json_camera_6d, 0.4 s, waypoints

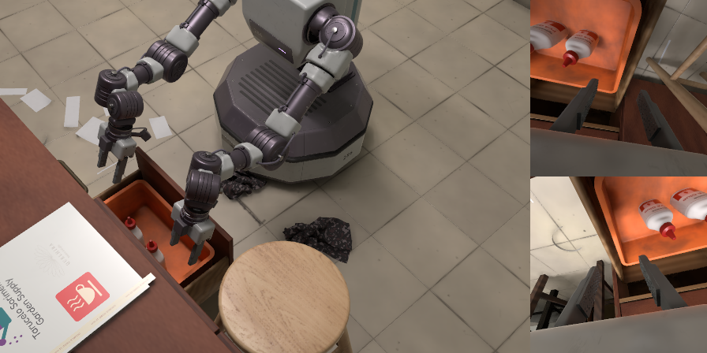R -434 -10 1625, -33 77 55, 68 60 -42, 65. L -209 193 1488, -29 74 60, 67 61 -43, 65. Camera 1636, 4 -60 -80
{"right": {"position": [-0.434, -0.010, 1.625], "rotation": [0.656, -0.232, 0.718, 0.678, 0.600, -0.425], "gripper": 0.065}, "left": {"position": [-0.209, 0.193, 1.488], "rotation": [0.685, -0.280, 0.673, 0.670, 0.606, -0.430], "gripper": 0.065}}

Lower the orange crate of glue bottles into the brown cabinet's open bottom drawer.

{"right": {"position": [-0.432, -0.014, 1.623], "rotation": [0.656, -0.238, 0.716, 0.677, 0.605, -0.419], "gripper": 0.065}, "left": {"position": [-0.206, 0.189, 1.485], "rotation": [0.685, -0.284, 0.671, 0.670, 0.606, -0.428], "gripper": 0.065}}
